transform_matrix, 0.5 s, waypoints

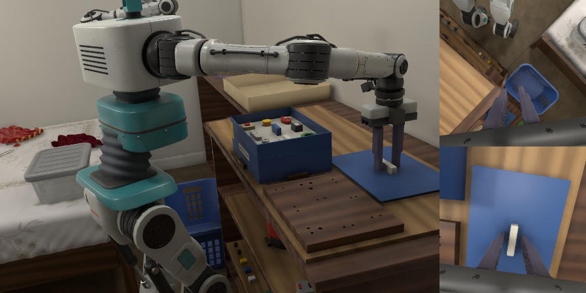R 466 -528 38, 0 0 -100, 90 -43 0, 40. L 375 319 215, 0 0 -100, -46 89 0, 25. Base. Camera -472 -1097 510, 54 76 -35, 79 -61 -10
right matrix: 0.430 0.903 0.000 0.466 0.903 -0.430 -0.004 -0.528 -0.004 0.001 -1.000 0.038; gripper: 0.040
left matrix: -0.890 -0.456 0.001 0.375 -0.456 0.890 -0.001 0.319 -0.001 -0.001 -1.000 0.215; gripper: 0.025
base: 0.000 0.000 0.000

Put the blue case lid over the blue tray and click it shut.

right matrix: 0.430 0.903 0.001 0.466 0.903 -0.430 -0.004 -0.528 -0.003 0.003 -1.000 0.041; gripper: 0.000
